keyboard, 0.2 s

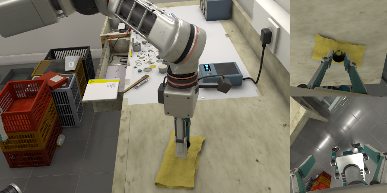R -350 364 379, 0 100 0, -60 0 -80, 144. L 48 510 551, -1 100 0, -28 0 -96, 32. Camera 559, -5 55 83, 100 8 0

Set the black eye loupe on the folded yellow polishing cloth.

L> f11 x4
